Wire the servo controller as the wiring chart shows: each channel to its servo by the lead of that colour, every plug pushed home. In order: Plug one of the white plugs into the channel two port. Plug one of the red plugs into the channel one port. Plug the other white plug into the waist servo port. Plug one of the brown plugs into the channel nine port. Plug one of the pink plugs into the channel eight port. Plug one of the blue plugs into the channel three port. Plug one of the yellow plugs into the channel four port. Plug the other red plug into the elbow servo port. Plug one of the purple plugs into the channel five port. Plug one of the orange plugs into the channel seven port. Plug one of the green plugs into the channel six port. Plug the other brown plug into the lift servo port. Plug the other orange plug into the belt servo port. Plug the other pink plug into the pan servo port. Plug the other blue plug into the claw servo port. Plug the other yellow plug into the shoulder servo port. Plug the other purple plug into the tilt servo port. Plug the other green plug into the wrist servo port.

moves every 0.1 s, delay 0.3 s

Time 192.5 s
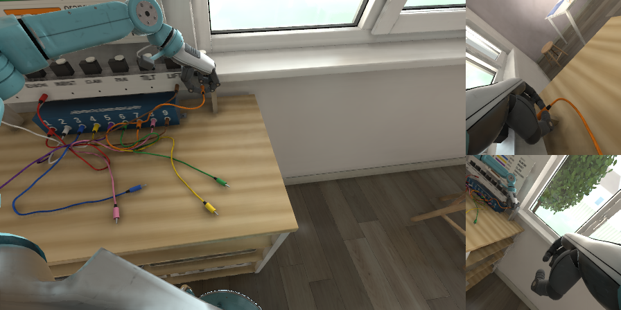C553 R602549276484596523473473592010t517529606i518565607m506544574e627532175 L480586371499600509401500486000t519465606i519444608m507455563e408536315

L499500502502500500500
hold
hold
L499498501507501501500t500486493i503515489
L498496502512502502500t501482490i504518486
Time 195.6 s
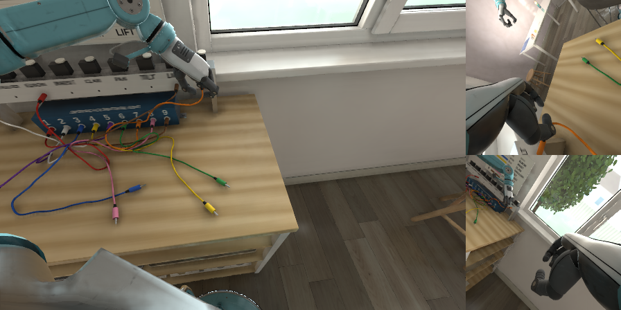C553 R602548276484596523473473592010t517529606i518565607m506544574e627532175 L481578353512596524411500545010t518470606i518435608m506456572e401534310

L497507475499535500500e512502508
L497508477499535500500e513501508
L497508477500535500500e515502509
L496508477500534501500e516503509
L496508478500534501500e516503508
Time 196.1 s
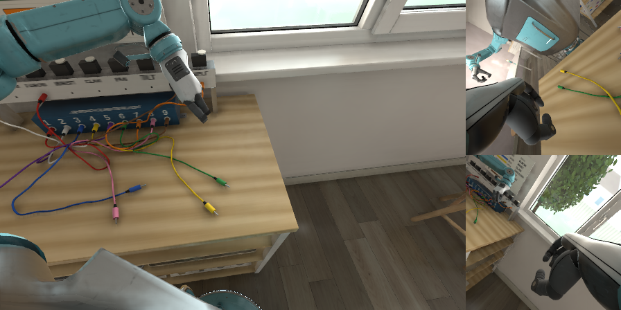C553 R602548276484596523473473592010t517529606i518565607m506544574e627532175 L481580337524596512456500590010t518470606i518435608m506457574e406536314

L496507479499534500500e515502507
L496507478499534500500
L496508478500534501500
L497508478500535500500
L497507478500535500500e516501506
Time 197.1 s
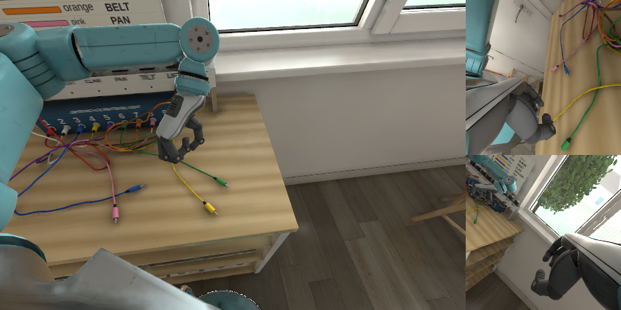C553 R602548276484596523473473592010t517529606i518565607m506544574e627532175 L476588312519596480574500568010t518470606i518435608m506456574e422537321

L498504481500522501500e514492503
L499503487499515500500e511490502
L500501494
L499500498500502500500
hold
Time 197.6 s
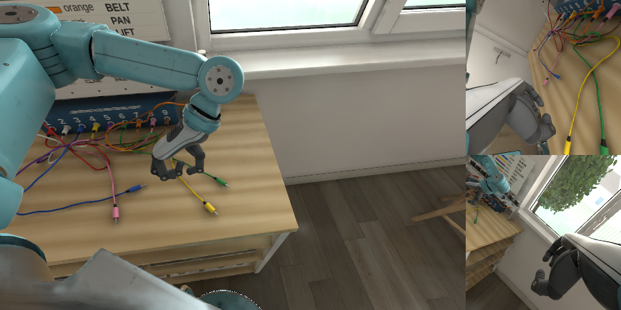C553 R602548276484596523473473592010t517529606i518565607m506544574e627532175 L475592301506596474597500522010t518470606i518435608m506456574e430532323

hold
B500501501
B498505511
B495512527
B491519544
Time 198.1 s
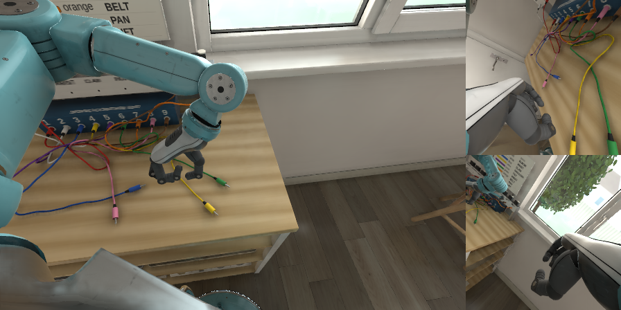C553 R602548276484596523473473592010t517529606i518565607m506544574e627532175 L474591300505596473598500518010t518470606i518435608m506456574e430531323

B488525555
B488526559
L500500500 B489524554
B491519542
B495511525
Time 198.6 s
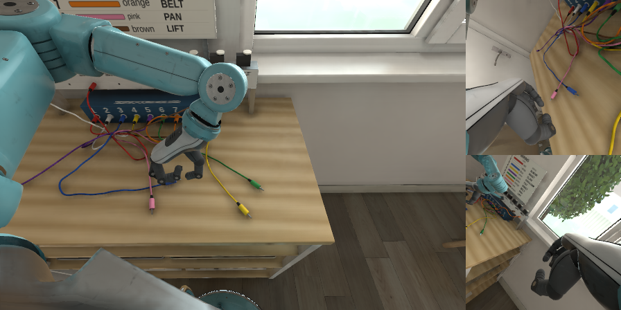C553 R602548276484596523473473592010t517529606i518565607m506544574e627532175 L475592300505596473598500518010t518470606i518435608m506456574e430531323

hold
hold
hold
hold
hold
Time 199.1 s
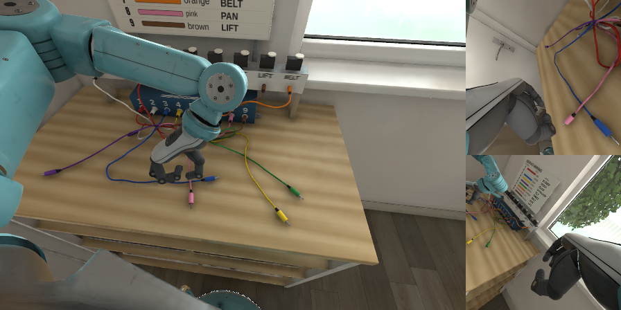C553 R602548276484596523473473592010t517529606i518565607m506544574e626532175 L474592300505596473598500518010t518470606i518435608m506456574e430531323

hold
L500507500
L500514500500501500500
L500522499500502500500
L501528499500502500500
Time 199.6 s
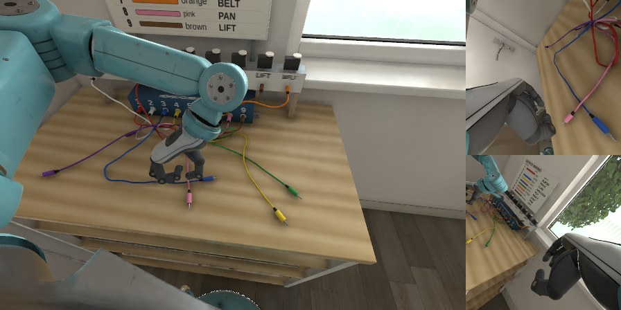C553 R602548276484596523473473592010t517529606i518565607m506544574e627532175 L474593300505596473598500518010t518470606i518435608m506456574e430532323

L500530499500502500500
L500527499500502500500
L500522500e504510500
L500517500e503505500
L500511500
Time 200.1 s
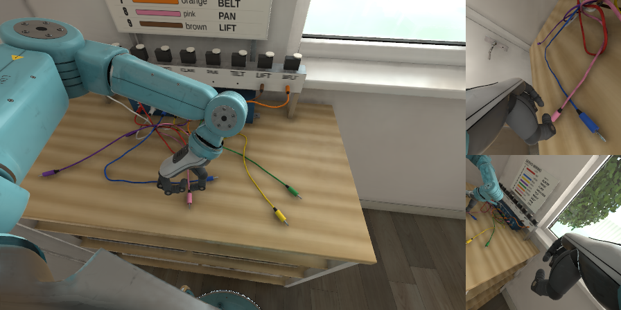C553 R602548276484596523473473592010t517529606i518565607m506544574e627532175 L475606299504596472599500515010t518470606i518435608m506456574e433540323

L500507500
hold
L500501500
hold
hold
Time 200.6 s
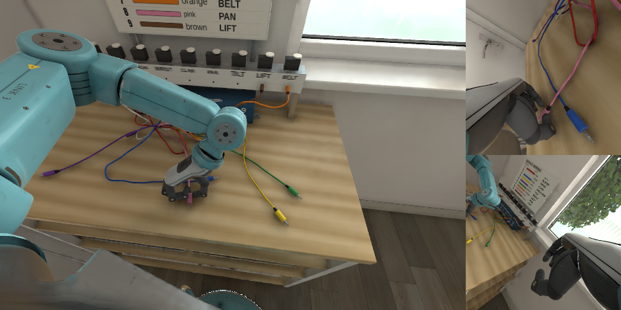C553 R602548276484596523473473592010t517529606i518565607m506544574e627532175 L475612300503596472599501514010t518470606i518435608m506456574e434542324

Lt500495500i501505500
L500501500
Li500505500
Li500505500
Li500505500
Lt500499500i501505500
Lt500500499i500502499
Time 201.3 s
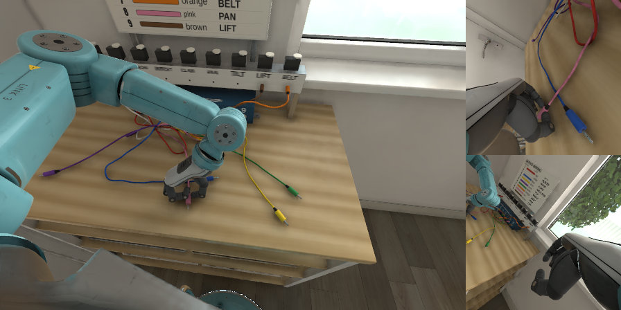C553 R602548276484596523473473592010t517529606i518565607m506544574e627532175 L475613300504596473599500514003t518466606i518440608m506456574e434543324

L501499500t500495497i501506496m500500498
L501495500t501490494i502509493m500500497
L500489500t501489494i502510493m500500497
L499482500t501488494i502512493m500500497
L499478500500501500500t501490496i502510495m500500497
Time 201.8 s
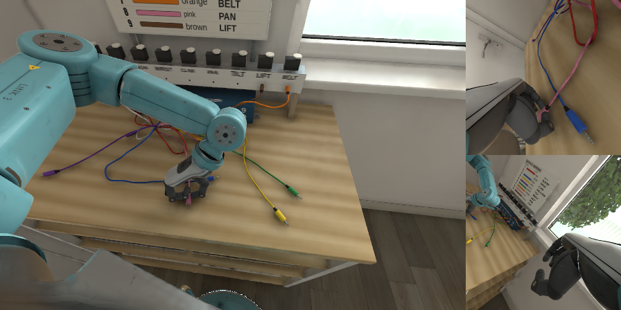C553 R602548276484596523473473592010t517529606i518565607m506544574e627532175 L475612300504596473599500514001t518466606i519443608m506456573e434542324

L500481500t500494498i500507497m500500497
L500486500m500500497
L500492500t502495498m500500497
Lm500500497
hold
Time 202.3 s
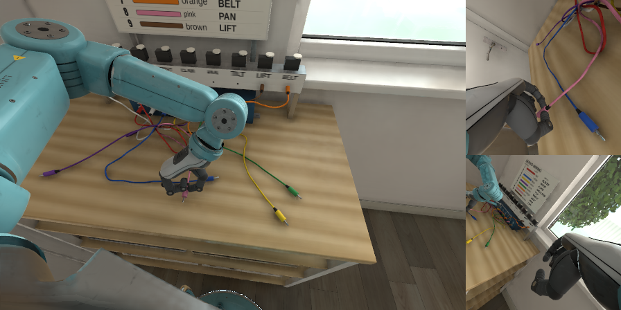C553 R602548276484596523473473592010t517529606i518565607m506544574e627532175 L475603300504596473599500514000t517464605i519443608m506456568e432538324

Lm500499497
L500500500500499500500
L501498503500495500500
L501495506500489500500
L502491511501481500500e490493498
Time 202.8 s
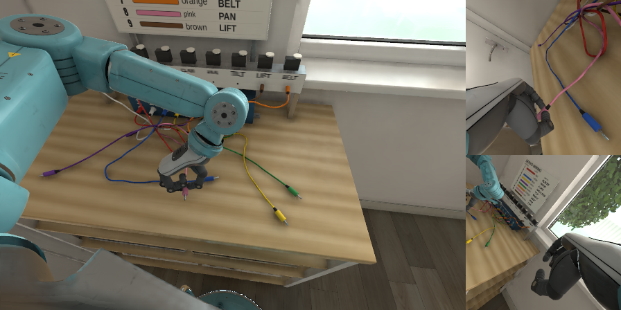C553 R602548276484596523473473592010t517529606i518565607m506544574e627532175 L475602300504596473599500514000t518465606i518444608m506456564e432537323

L503487516502474501500e486491497
L503485518502470501500e484492496
L503484519502469501500t500493497e484493496
L504484520502468501500i502508495e485493496
L504484520502467501500t501491496i502509495e485493495
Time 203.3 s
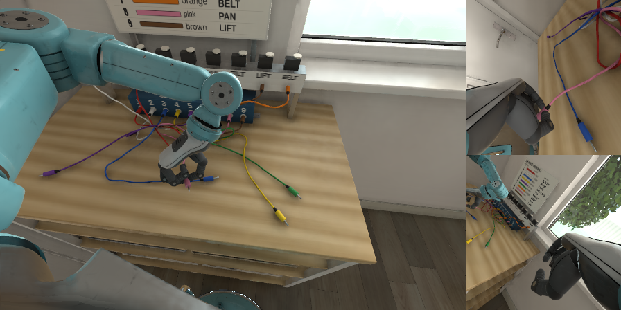C553 R602548276484596523473473592010t517529606i518565607m506544574e627532175 L476597305511597477590500544000t518465606i518444608m506455563e426534322

L504484519501467502500t501490495i502510494e486494495
L504484519501468502500i502511493e487494495
L504484520501468502500t501489494i502512492e488493495
L504484520501467502500
L504484520501467502500
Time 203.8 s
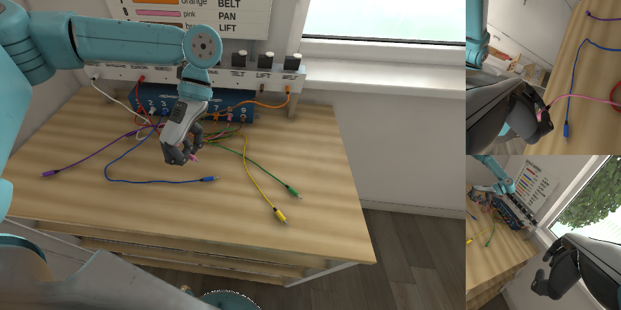C553 R602548276484596523473473592010t517529606i518565607m506544574e627532175 L478588316519598489548501588000t518465606i519444608m506455563e419531320

L504485521500468502500t502489495
L504488522500468502500
L504492523500468502500e489496494
L505497524500467501500e491496495
L505500526499467501500e492499496
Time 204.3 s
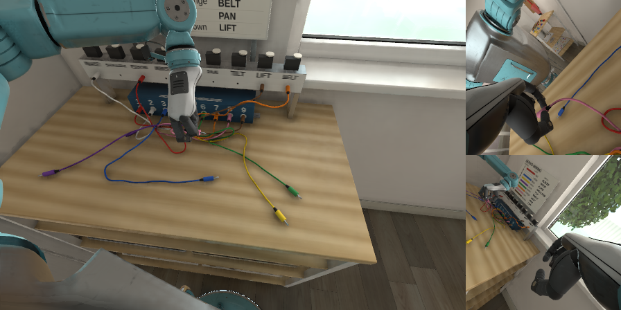C553 R602548276484596523473473592010t517529606i518565607m506544574e627532175 L480580328517599501490500599000t518464605i522444608m506455563e413528317

L504502527499468502500e494500497
L504502527499468502500e493499496
L505502526499467501500e493499496
L504502526499467501500e495498497
L504503527499468501500
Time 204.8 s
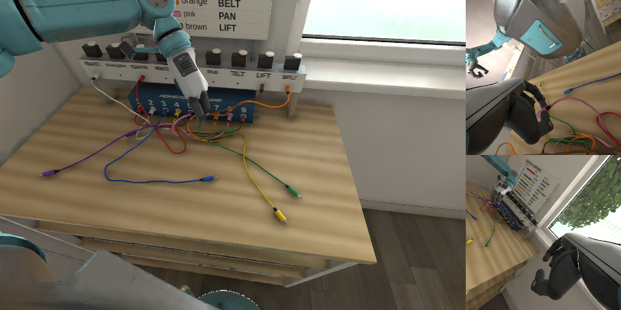C553 R602548276484596523473473592010t517529606i518565607m506544574e627532175 L482579341510599508435500576000t518464605i522444608m506455563e409527315

L504503528499469501500
L504504528499474500500
L504505528499480500500
L504507528499488500500t503489495
L504508527500494500500e518501509
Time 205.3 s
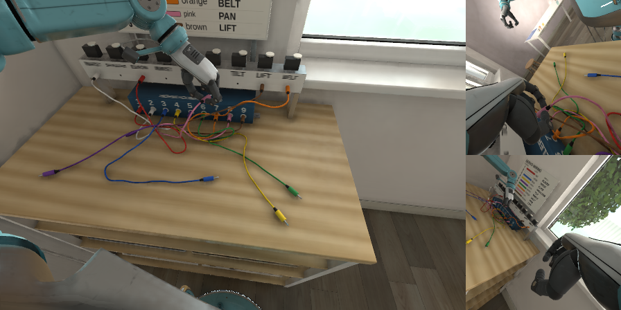C553 R602548276484596523473473592010t517529606i518565607m506544574e627532175 L484581355503600509405500531000t518464605i522444608m506455563e408527314

L503507521
L502504514
hold
L500501502
hold
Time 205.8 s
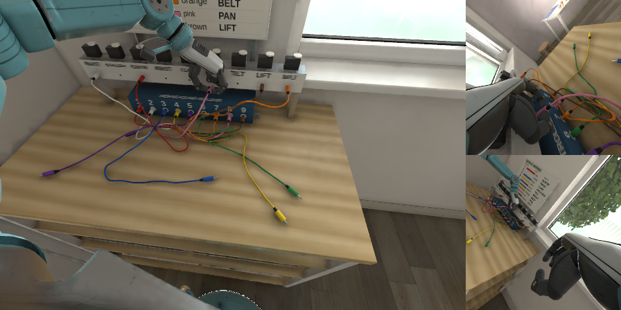C553 R602548276484596523473473592010t517529606i518565607m506544574e627532175 L486584369501600508401500511000t518464605i522444608m506455563e416528318

hold
hold
L499500501502496500500
L499500502504493500500t504489495
L499501503505491500500
L499501503505492499500
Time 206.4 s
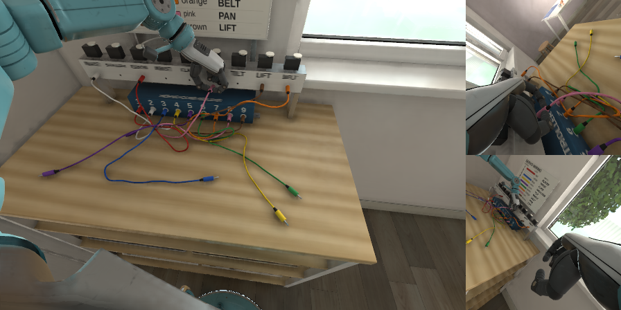C553 R602548276484596523473473592010t517529606i518565607m506544574e627532175 L486584370501600509401500510000t518464605i522444608m506455563e416528318

L499500501503495499500
L499500500501497500500
hold
hold
hold
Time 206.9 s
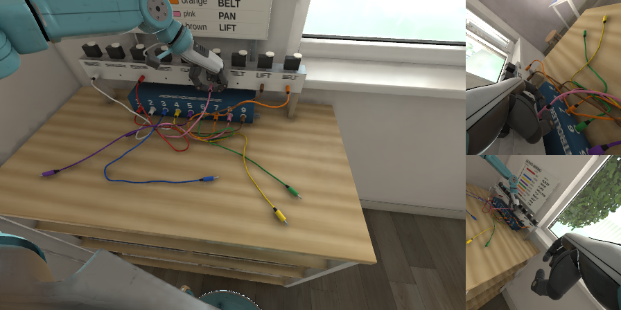C553 R602548276484596523473473592010t517529606i518565607m506544574e627532175 L485585372500599516400500498000t520464606i522444608m506455563e412527316

hold
L502500501
L504501501
L504501501
L503501501
L502500501
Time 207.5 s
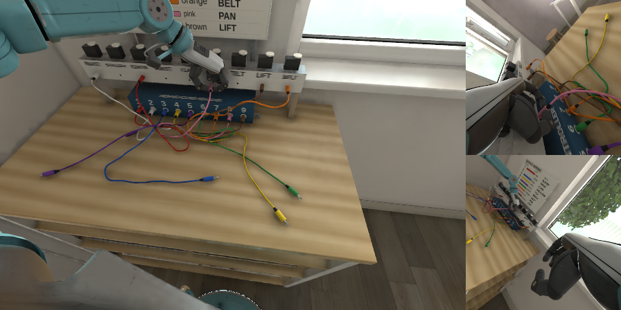C553 R602548276484596523473473592010t517529606i518565607m506544574e627532175 L486585372500599516400500497000t521464606i522444608m506455563e413527316

L501500502
L500500503
L500500503
L499500503502502500500
L499501504504503500500
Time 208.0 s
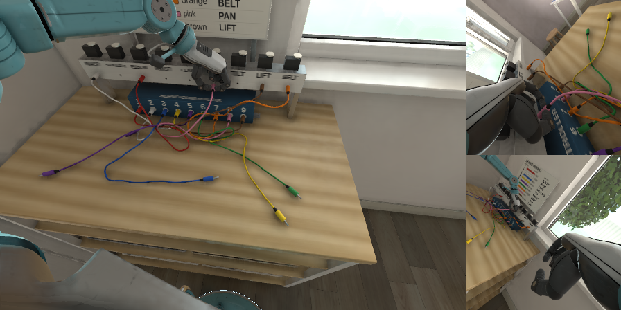C553 R602548276484596523473473592010t517529606i518565607m506544574e627532175 L487585373500599516400500497000t521464606i522444608m506455563e414527317

L498501504504503500500
L498500504503502500500
hold
hold
L500500501
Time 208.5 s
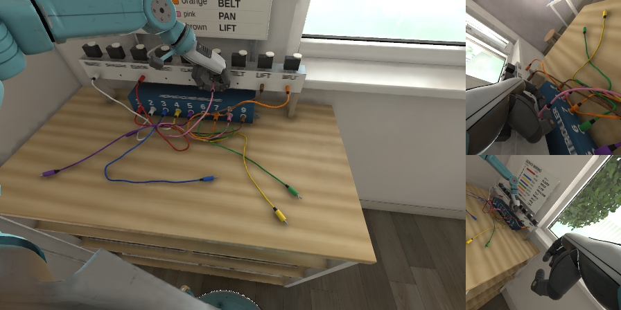C553 R602548276484596523473473592010t517529606i518565607m506544574e627532175 L487585374500598521400500501000t522464606i522444608m506455563e414528317

hold
L500500501501501500500t501486493i500514490
L499499501507505499500t502482490i501518487
L497498502512509499500t502481489
L496497503510508499500t502480489i504519487
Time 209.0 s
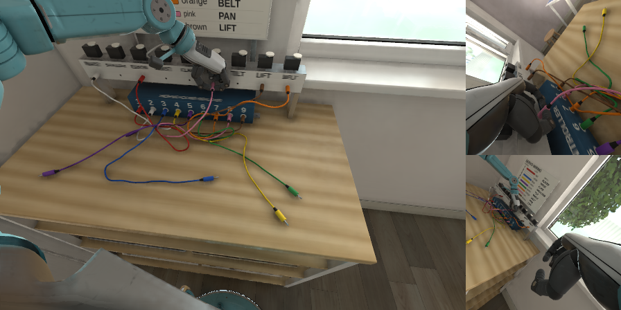C553 R602548276484596523473473592010t517529606i518565607m506544574e627532175 L487585374500598521400500502000t521464606i521444608m506455563e414528317

L497498505506505499500
L498498508
L497498509t501481488
L497498511e505496502
L497498512e505496502
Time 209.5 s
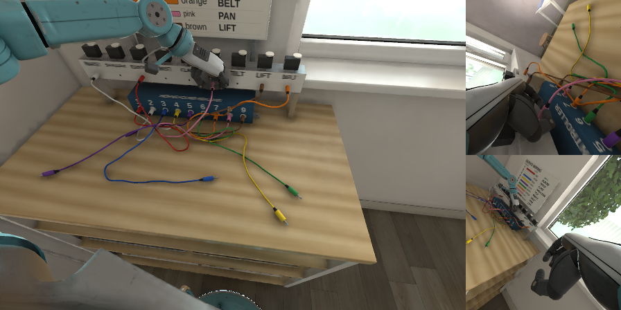C553 R602548276484596523473473592010t517529606i518565607m506544574e627532175 L487585375505594533401500514000t522463606i518443609m506455563e411529316

L497499511t498482488e502501501
L497500510e501503501
L497500510e502500501
Le502499501
hold
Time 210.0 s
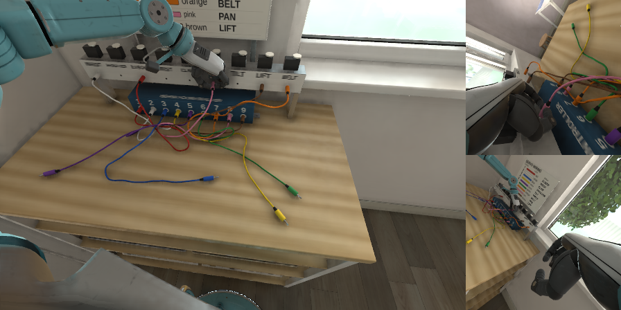C553 R602548276484596524473473592010t517529606i518565607m506544574e627532176 L487585377505594533401500514000t524463605i518443609m506455563e412529317

hold
L497499505t498486492i504516490
L496499500500498500500t499495497i501506497
L497499498497498500500t500501500i500500499
L499499498495498501500t501501500i500499500
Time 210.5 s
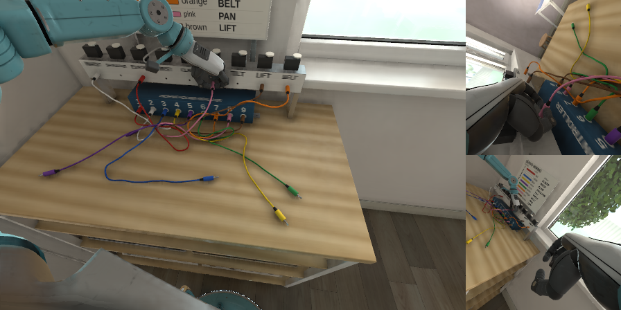C553 R602548276484596524473473592010t517529606i518565607m506544574e627532176 L486585376505594534401500514000t524462606i518443609m506455563e412528317

L500498497494499501500t501502500i500499500
L501498497494499501500t501502500i500498499
L501499498495499501500t501504500i500497499
L501500499
Lt500502500m500500501
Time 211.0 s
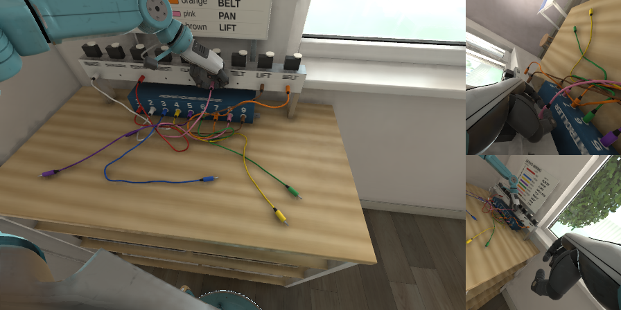C553 R602548276484596523473473592010t517529606i518565607m506544574e627532175 L486584375503596526401500512002t524465606i518441609m506455563e413528317

Lt497500500i500499500m500501505
Lt495500500m500502507
Lt495500500m500502508
Lt496497501i500503500m500500507
L500501500t498495501i501506500
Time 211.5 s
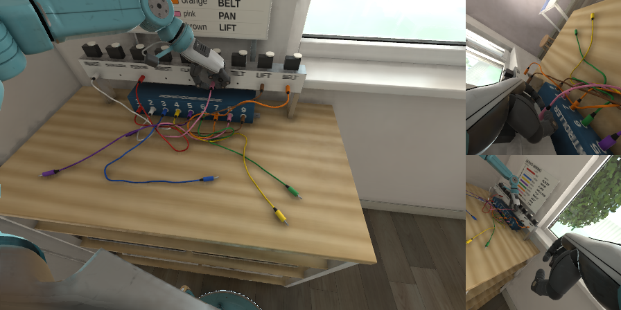C553 R602548276484596523473473592010t517529606i518565607m506544574e627532175 L486584374502597524401500511006t522468606i518438608m506457567e414528317

L500503500t499496500
Lt500501500i501506500
Lt500501499i500502499
Lt501495497i501506496m500500498
Lt501489494i502509493m500500497
